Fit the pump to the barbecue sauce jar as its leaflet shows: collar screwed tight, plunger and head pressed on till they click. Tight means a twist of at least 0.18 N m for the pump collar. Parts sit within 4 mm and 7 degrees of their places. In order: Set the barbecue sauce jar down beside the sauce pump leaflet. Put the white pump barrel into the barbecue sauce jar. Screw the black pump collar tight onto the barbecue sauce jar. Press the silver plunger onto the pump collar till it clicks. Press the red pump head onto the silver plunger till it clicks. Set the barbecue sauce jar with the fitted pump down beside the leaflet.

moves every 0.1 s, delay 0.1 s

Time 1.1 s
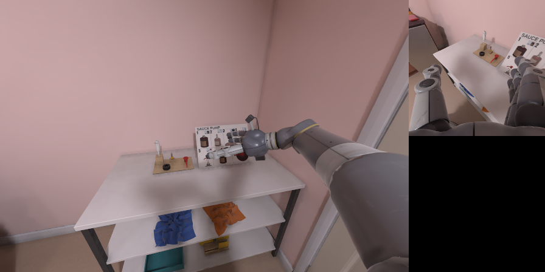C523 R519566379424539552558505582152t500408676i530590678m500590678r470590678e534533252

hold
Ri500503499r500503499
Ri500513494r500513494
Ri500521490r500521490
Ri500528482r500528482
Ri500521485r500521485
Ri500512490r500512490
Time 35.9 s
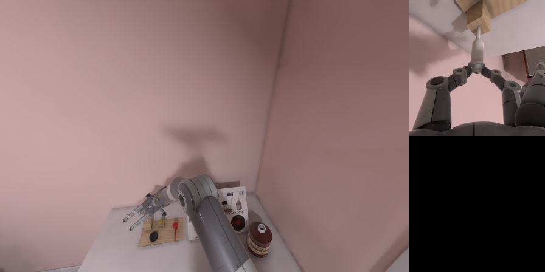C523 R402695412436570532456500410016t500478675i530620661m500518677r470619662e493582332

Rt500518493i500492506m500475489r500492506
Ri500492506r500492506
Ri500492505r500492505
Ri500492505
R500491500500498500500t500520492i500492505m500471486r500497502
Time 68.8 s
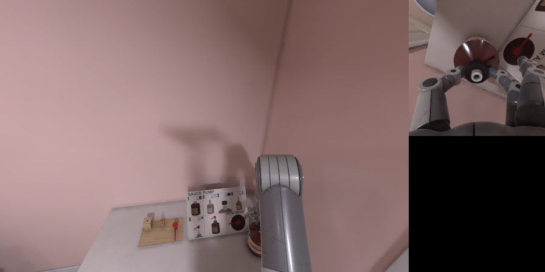C523 R582698383499600500460500592045t500464675i530595676m500533677r470594676e544558326

R500500499500550499500
R500500499500550499500
R500500499500550500500e477508509
R500500499500550500500
R500500499500550500500
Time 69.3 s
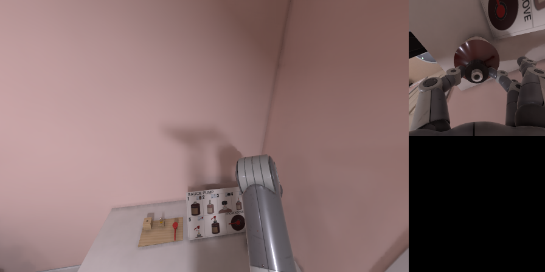C523 R583698383500600500555500584045t500464675i530595676m500533677r470594676e532563330

R500500499500550500500
R499501499500550500500
R499500499500550500500e477516509
R499500499499550500500
R499501499499550500500
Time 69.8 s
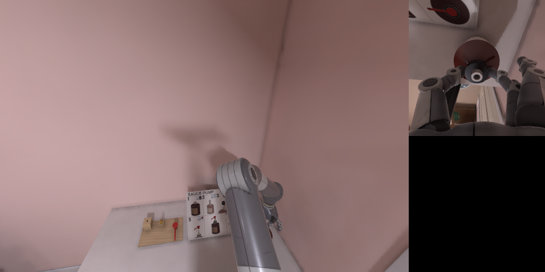C523 R583698383500600500600500501045t500464675i530595676m500533677r470594676e520570335

R499501499500550500500
R499500499500550500500
R499501500500550500500e479522508
R499501500500549500500
R499500500500549500500
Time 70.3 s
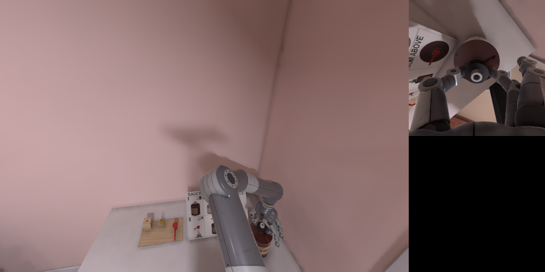C523 R583698383500600500557500418045t500464675i530595676m500532677r470594676e508581339

R499501500500550500500e481526507
R500501500500550500500
R500500500500550500500
R500501500501549500500
R500501500500533500500
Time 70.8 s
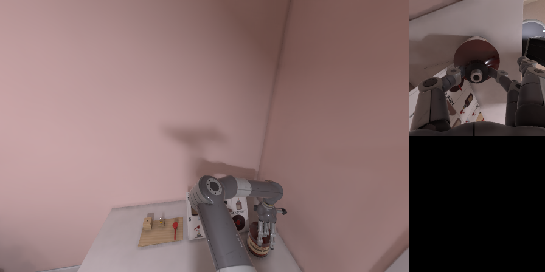C523 R582699383500600500464500407045t500464675i530595676m500533677r470594676e499595342

R500500500500512500500
hold
hold
R500500500500504500500
R500500500500508500500
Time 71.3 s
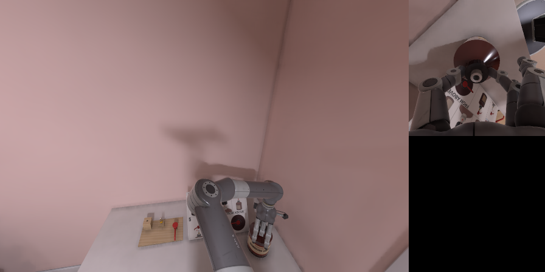C523 R583699383500600500451500413045t500464675i530595676m500532677r470594676e498597343

R500500500500509500500
R500500500500509500500
R500500500500510500500
R500500500500510500500
R500500500500509500500
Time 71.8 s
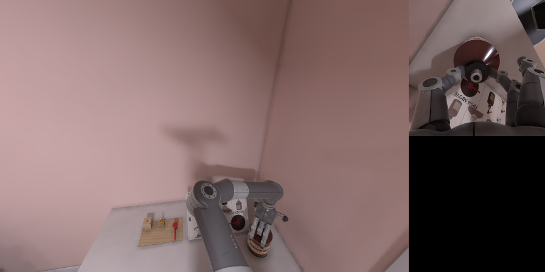C523 R583699383500600500436500423045t500464675i530595676m500532677r470594676e497600343

R500500500500510500500e495509501
R500500500500510500500
R500500500500510500500
R500500500501510500500
R500500500500510500500
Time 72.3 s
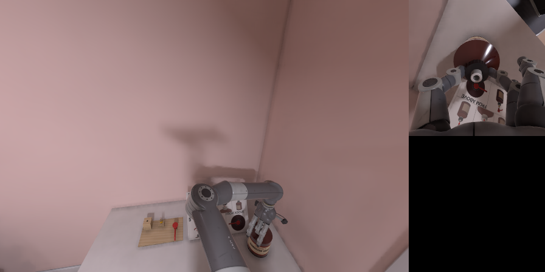C523 R582699383500600500423500436045t500464675i530595676m500533677r470594676e496604344

R500500500500510500500
R500500500500499500500
hold
hold
hold
